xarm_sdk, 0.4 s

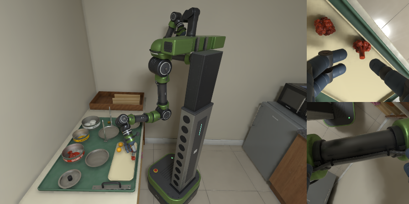R 276 -196 1513, 0 0 -100, 100 0 0, 126, tips 0 -75 146, 12 74 147, -12 74 147. L 31 506 897, -10 0 -99, -99 1 10, 32, tips 0 25 146, 12 -23 147, -12 -24 146. Base. Camera -605 895 1697, 65 -59 -48, -66 -75 3
right.set_servo_cartesian([275.9, -196.4, 1513.4, -179.8, 0.1, 90.0])
right.set_gripper_position(850)
right.move_thumb(0.0, -74.8, 145.6)
right.move_index(11.5, 73.6, 146.7)
right.move_middle(-11.5, 73.6, 146.7)
left.set_servo_cartesian([31.1, 506.0, 897.0, 174.1, 0.0, -90.4])
left.set_gripper_position(214)
left.move_thumb(0.0, 25.2, 145.7)
left.move_index(11.5, -23.5, 146.7)
left.move_middle(-11.5, -23.8, 146.3)
base.move(0.0, 0.0, 0.0)

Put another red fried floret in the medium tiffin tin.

right.set_servo_cartesian([275.9, -196.6, 1513.4, -179.9, 0.0, 90.0])
left.set_servo_cartesian([19.5, 498.1, 873.9, 174.0, 0.0, -87.8])
left.set_gripper_position(322)
left.move_thumb(0.0, 33.2, 145.7)
left.move_index(11.5, -32.5, 146.8)
left.move_middle(-11.5, -31.8, 146.3)
base.move(0.0, -0.1, 0.0)
